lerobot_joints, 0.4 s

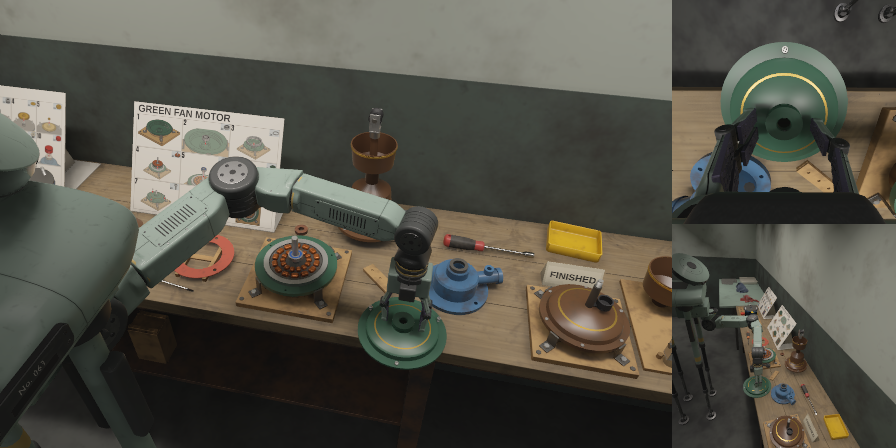R joints 21 101 96 80 78 86 -100, 518 -518 53, 0 0 -100, -1 100 0, 68. Torso joints 594. Base. Camera -224 -529 934, 74 16 -65, 22 -98 1
{"j1.pos": 20.8, "j2.pos": 100.9, "j3.pos": 96.1, "j4.pos": 80.0, "j5.pos": 78.2, "j6.pos": 86.1, "j7.pos": -100.3, "grip.pos": 57, "t1.pos": 594.2, "forward.pos": 0.0, "left.pos": 0.0, "turn_left.pos": 0.0}

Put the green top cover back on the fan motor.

{"j1.pos": 20.7, "j2.pos": 100.5, "j3.pos": 96.4, "j4.pos": 80.1, "j5.pos": 78.6, "j6.pos": 85.6, "j7.pos": -100.4, "grip.pos": 57, "t1.pos": 594.3, "forward.pos": 0.0, "left.pos": -0.2, "turn_left.pos": 0.0}
